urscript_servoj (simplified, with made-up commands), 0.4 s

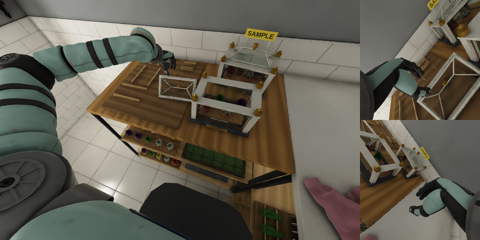R joints 76 107 -40 127 121 -81 60, 432 -299 286, 0 0 -100, 98 21 0, 29, tips 13 19 105, 18 60 105, 3 60 106. L joints 78 75 -65 106 75 -65 71, 605 257 151, 15 -1 -99, -98 11 -15, 34, tips 12 -16 105, 20 -63 105, 5 -63 105. Torso joints 205. Base. Head 20 47. Camera 155 27 494, 50 23 -83, 34 -94 -6
right: servoj([1.3313, 1.8614, -0.7030, 2.2193, 2.1047, -1.4171, 1.0543])
right: rq_move(164)
right: set_thumb([0.013, 0.019, 0.105])
right: set_index([0.018, 0.060, 0.105])
right: set_middle([0.003, 0.060, 0.106])
left: servoj([1.3673, 1.3170, -1.1288, 1.8432, 1.3055, -1.1344, 1.2473])
left: rq_move(148)
left: set_thumb([0.012, -0.016, 0.105])
left: set_index([0.020, -0.063, 0.105])
left: set_middle([0.005, -0.063, 0.105])
set_torso([0.205])
set_base([0.000, 0.000, 0.0000])
set_head([0.3507, 0.8194])

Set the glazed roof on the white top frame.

right: set_thumb([0.012, 0.018, 0.104])
left: servoj([1.3357, 1.2962, -1.1442, 1.8323, 1.1871, -1.2342, 1.4956])
left: set_index([0.020, -0.062, 0.105])
left: set_middle([0.005, -0.062, 0.105])
set_base([0.000, 0.000, 0.0005])
set_head([0.3484, 0.8197])
